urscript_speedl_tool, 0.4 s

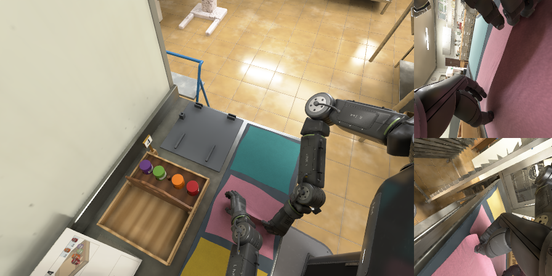R 199 835 136, -38 91 18, -42 0 -91, 0, tips 11 29 106, 14 41 105, 3 40 106, -10 38 102, -23 40 92. L 58 839 215, -50 82 29, -43 6 -90, 29, tips 13 -20 104, 17 -61 105, 4 -63 105, -10 -62 102, -24 -64 92. Base. Camera 857, -3 85 52, 100 3 0

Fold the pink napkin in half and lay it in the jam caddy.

speedl(in_tool([0.000, 0.000, 0.000, 0.00, 0.00, 0.00]), a=5) # right
rq_move(255) # right
set_thumb([0.000, 0.000, 0.000]) # right
set_index([0.000, 0.000, 0.000]) # right
set_middle([0.000, 0.000, 0.000]) # right
set_ring([0.000, 0.000, 0.000]) # right
set_little([0.000, 0.000, 0.000]) # right
speedl(in_tool([0.000, 0.000, 0.000, 0.00, 0.00, 0.00]), a=5) # left
rq_move(196) # left
set_thumb([0.002, -0.022, -0.004]) # left
set_index([0.000, 0.011, -0.001]) # left
set_middle([0.000, 0.006, -0.002]) # left
set_ring([0.000, 0.003, 0.000]) # left
set_little([0.000, 0.005, 0.000]) # left
set_base([0.000, 0.000, 0.000])
